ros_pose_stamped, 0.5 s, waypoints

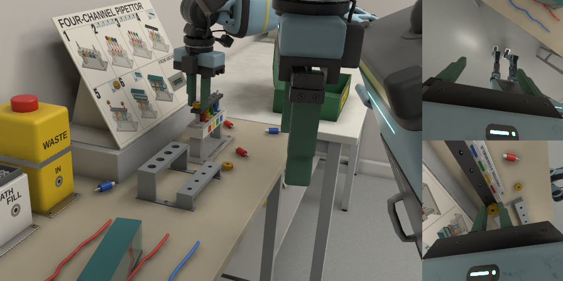R 462 -442 143, -1 0 -100, -88 48 1, 24. L 291 222 326, 0 0 -100, 0 -100 0, 110. Base. Camera 330 660 502, 8 -92 -38, -99 -10 4
right_pose: {position: {x: 0.4619, y: -0.4420, z: 0.1432}, orientation: {x: 0.510, y: -0.860, z: -0.001, w: 0.006}}
right_gripper: {position: 0.0242}
left_pose: {position: {x: 0.2908, y: 0.2215, z: 0.3256}, orientation: {x: 1.000, y: 0.001, z: 0.001, w: 0.000}}
left_gripper: {position: 0.1100}
base: {forward: 0.0000, left: 0.0000, turn_left: 0.000}

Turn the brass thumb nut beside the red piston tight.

right_pose: {position: {x: 0.4629, y: -0.4411, z: 0.1431}, orientation: {x: -0.023, y: -1.000, z: 0.006, w: 0.002}}
right_gripper: {position: 0.0000}
left_pose: {position: {x: 0.2910, y: 0.2219, z: 0.3252}, orientation: {x: 1.000, y: 0.001, z: 0.000, w: 0.001}}
base: {forward: 0.0000, left: -0.0001, turn_left: 0.000}
